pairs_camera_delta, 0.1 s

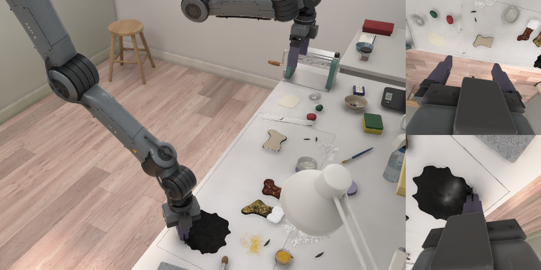R -57 283 1086, 1 78 62, -94 22 -25, 3. L 317 -261 1264, 1 78 62, -49 54 -68, 94. Base. Camera 909, -1 -78 -62

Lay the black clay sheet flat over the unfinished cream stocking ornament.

R: position x=-2 y=-5 z=-3 rotation rx=+0.0 ry=-0.2 rz=+0.0 grip=+3 | L: position x=+0 y=+0 z=+0 | base forward=+0 left=+0 turn_left=+0.0
